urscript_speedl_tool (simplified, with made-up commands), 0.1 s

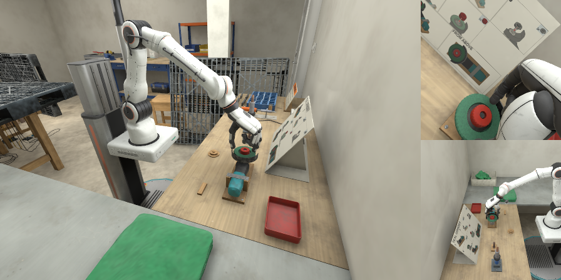R 140 456 725, -9 100 2, 98 9 -17, 47, tips 21 20 176, 21 114 178, 9 62 105, -14 57 94, -31 55 84. Base. Camera 590, -1 50 87, 100 2 0

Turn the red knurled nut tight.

speedl(in_tool([0.004, 0.007, 0.001, 0.00, 0.00, 0.00]), a=5)
rq_move(167)
set_thumb([0.000, 0.000, 0.000])
set_index([0.000, 0.000, 0.000])
set_middle([0.000, 0.000, 0.000])
set_ring([0.000, 0.000, 0.000])
set_little([0.000, 0.000, 0.000])
set_base([0.000, 0.000, 0.00])
